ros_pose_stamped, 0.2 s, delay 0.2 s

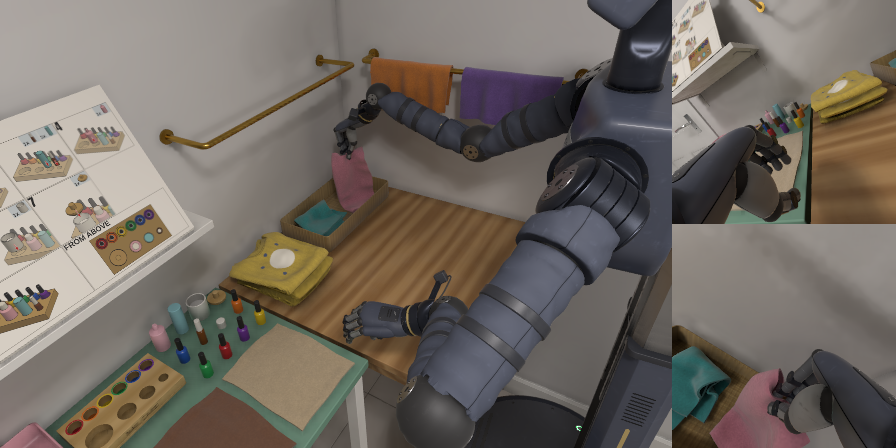R 739 -332 191, 3 6 -100, 99 -13 2, 0, tips 20 35 125, 22 51 126, 3 45 124, -12 47 122, -27 49 109. L 426 207 78, 45 -7 -89, -88 -23 -42, 32, tips 15 -24 124, 21 -70 126, 4 -70 125, -13 -71 122, -28 -73 109. Base. Camera 95 819 858, 43 -70 -58, -88 -47 -8
right_pose: {position: {x: 0.7391, y: -0.3323, z: 0.1912}, orientation: {x: -0.751, y: -0.659, z: -0.031, w: 0.016}}
right_gripper: {position: 0.0000}
right_thumb: {thumb_x: 0.0203, thumb_y: 0.0347, thumb_z: 0.1249}
right_index: {index_x: 0.0217, index_y: 0.0507, index_z: 0.1258}
right_middle: {middle_x: 0.0032, middle_y: 0.0447, middle_z: 0.1237}
right_ring: {ring_x: -0.0124, ring_y: 0.0468, ring_z: 0.1217}
right_little: {little_x: -0.0274, little_y: 0.0489, little_z: 0.1087}
left_pose: {position: {x: 0.4259, y: 0.2068, z: 0.0784}, orientation: {x: -0.758, y: 0.609, z: -0.202, w: 0.117}}
left_gripper: {position: 0.0317}
left_thumb: {thumb_x: 0.0151, thumb_y: -0.0236, thumb_z: 0.1242}
left_index: {index_x: 0.0213, index_y: -0.0704, index_z: 0.1257}
left_middle: {middle_x: 0.0040, middle_y: -0.0702, middle_z: 0.1254}
left_ring: {ring_x: -0.0127, ring_y: -0.0707, ring_z: 0.1216}
left_little: {little_x: -0.0275, little_y: -0.0730, little_z: 0.1092}
base: {forward: 0.0000, left: 0.0000, turn_left: 0.000}

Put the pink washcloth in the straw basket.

right_pose: {position: {x: 0.7496, y: -0.3326, z: 0.1822}, orientation: {x: -0.750, y: -0.660, z: -0.040, w: 0.006}}
right_thumb: {thumb_x: 0.0217, thumb_y: 0.0791, thumb_z: 0.0997}
right_index: {index_x: 0.0175, index_y: 0.0238, index_z: 0.1115}
right_middle: {middle_x: 0.0055, middle_y: 0.0365, middle_z: 0.1185}
right_ring: {ring_x: -0.0124, ring_y: 0.0467, ring_z: 0.1217}
right_little: {little_x: -0.0277, little_y: 0.0494, little_z: 0.1091}
left_pose: {position: {x: 0.4259, y: 0.2069, z: 0.0783}, orientation: {x: -0.758, y: 0.609, z: -0.202, w: 0.117}}
left_thumb: {thumb_x: 0.0152, thumb_y: -0.0228, thumb_z: 0.1249}
left_index: {index_x: 0.0213, index_y: -0.0707, index_z: 0.1258}
left_middle: {middle_x: 0.0041, middle_y: -0.0706, middle_z: 0.1258}
left_ring: {ring_x: -0.0126, ring_y: -0.0704, ring_z: 0.1214}
left_little: {little_x: -0.0279, little_y: -0.0729, little_z: 0.1087}
